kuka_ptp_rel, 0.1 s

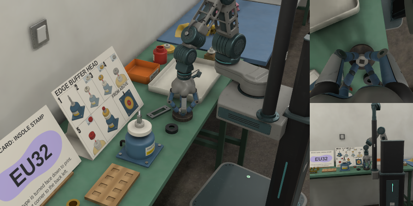R joints 11 -88 11 134 0 35 -47, 284 241 40, 0 0 -100, -57 82 0, 30, tips 0 -23 158, 25 0 157, 0 26 158, -24 0 157. Torso joints 572. Base. Camera -439 1491 1030, 47 -68 -55, -82 -57 0

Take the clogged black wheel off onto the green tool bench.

PTP_REL {A1 0.00, A2 0.00, A3 -0.29, A4 -0.05, A5 0.00, A6 0.34, A7 0.01}
GRIP(34.1)
SET_thumb({thumb_x 0.0, thumb_y -2.4, thumb_z 0.2})
SET_index({index_x 2.4, index_y 0.0, index_z 0.2})
SET_middle({middle_x 0.0, middle_y 2.4, middle_z 0.2})
SET_ring({ring_x -2.3, ring_y 0.0, ring_z 0.2})
